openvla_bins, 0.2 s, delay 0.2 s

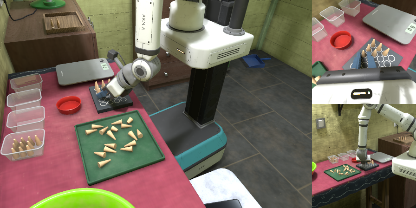R -191 -38 797, -73 32 61, 36 -58 73, 18. Base. Camera 506, 4 -78 -62

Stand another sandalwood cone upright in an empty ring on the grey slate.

134 126 123 126 128 129 43 128 128 128
